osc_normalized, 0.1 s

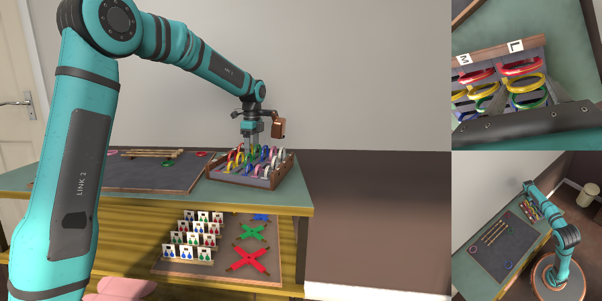R 567 -516 55, 1 1 -100, 81 -58 0, 73. Camera -340 -292 314, 95 -13 -27, -14 -99 -3

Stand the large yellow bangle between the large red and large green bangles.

[0.000, 0.000, 0.000, 0.000, 0.000, 0.000, -0.29]
